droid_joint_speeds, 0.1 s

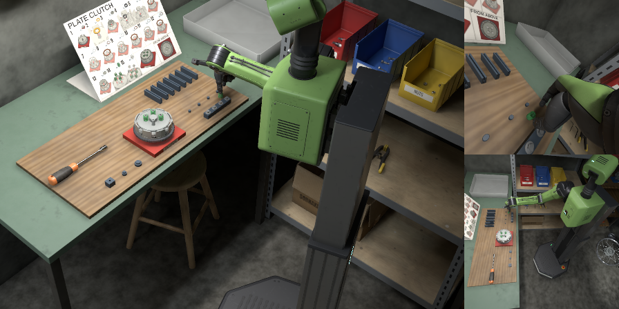R joints 7 37 98 -101 82, 438 -469 915, 0 0 -100, 8 -100 0, 15, tips 15 26 124, 15 68 125, 6 44 74, -10 41 66. Torso joints 789. Base. Camera -230 1237 2317, 25 -68 -69, -93 -37 4

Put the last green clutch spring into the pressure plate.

[-0.11, -0.03, -0.10, 0.40, -0.21, 0.84, 0.000, 0.000, 0.000, 0.000, 0.000, 0.000, 0.000, 0.000, 0.000, 0.000, 0.000, 0.000, 0.000, 0.000, 0.000, 0.00]
